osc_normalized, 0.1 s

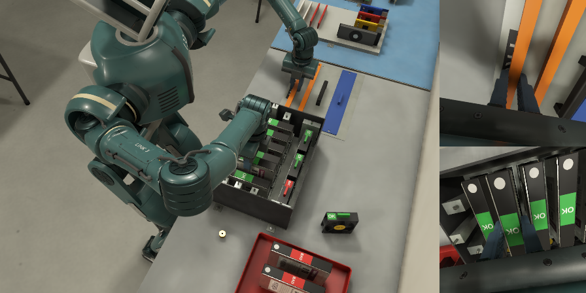R 351 -51 126, -1 0 -100, 1 100 0, 26. L 372 376 15, 0 1 -100, 100 -2 0, 15. Base. Camera 514 -627 1017, -23 54 -81, 92 39 -1

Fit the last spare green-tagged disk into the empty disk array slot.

[-0.001, -0.002, -0.048, 0.000, 0.000, 0.000, 1.00, 0.000, 0.000, 0.000, 0.000, 0.000, 0.000, 1.00, 0.000, 0.000, 0.000]
